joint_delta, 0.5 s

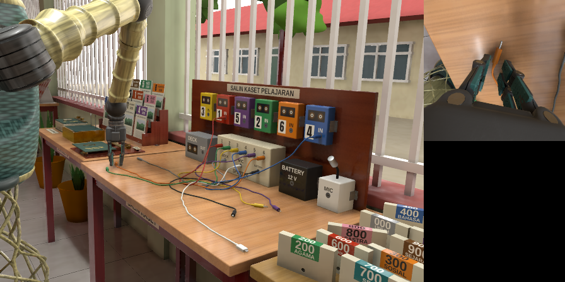R joints 116 -15 36 92 -47 -36 20, 650 216 27, -1 0 -100, 77 -64 -1, 27. Torso joints 689. Base. Camera -325 -1123 425, 76 63 -18, 64 -76 3

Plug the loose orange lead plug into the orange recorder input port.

R493495493496499507501474 B500500500
